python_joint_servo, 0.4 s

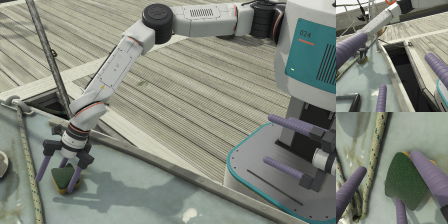R joints 92 42 66 65 65 50 62, 867 -379 509, 53 -10 -84, -58 -77 -28, 91. L joints 139 55 23 119 50 -58 69, 514 95 761, -1 -100 -10, -100 1 2, 116. Torso joints 392. Camera 1066 307 1193, -57 -59 -57, -72 69 0
right.servo_j([1.613, 0.734, 1.146, 1.133, 1.140, 0.864, 1.088])
right.gripper.move(0.091)
left.servo_j([2.429, 0.964, 0.408, 2.083, 0.864, -1.009, 1.202])
left.gripper.move(0.116)
torso.move(0.392)

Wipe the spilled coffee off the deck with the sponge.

right.servo_j([1.685, 0.885, 1.080, 1.433, 0.966, 0.892, 1.289])
right.gripper.move(0.090)
left.servo_j([2.430, 0.964, 0.408, 2.083, 0.863, -1.010, 1.204])
